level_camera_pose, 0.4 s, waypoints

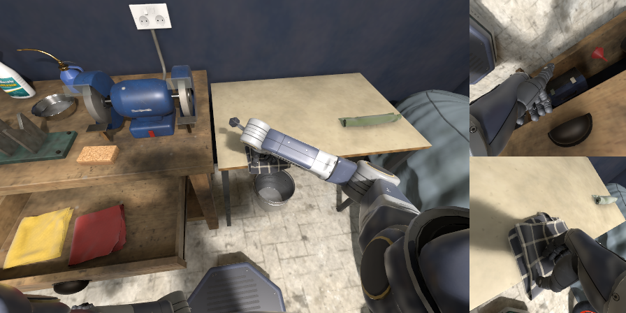R 102 581 426, -10 99 -6, 69 11 72, 39, tips 12 11 124, 21 64 126, 3 66 126, -13 63 122, -28 65 110. L -447 686 -11, -23 -1 97, 0 -100 -1, 0, tips 64 -96 80, 20 -33 103, 5 -36 101, -8 -31 95, -22 -29 72. Base. Head -8 53. Camera 1400, 0 80 60, 100 0 0
R526645356490599494569511572039t500500500i500500500m500500500r500500500l500500500 L388672247477499597500400499000t500500500i500500500m500500500r500500500l500500500 B500500500 E500500

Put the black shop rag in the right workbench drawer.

R526643356493600495567508574040i500501499m500502501
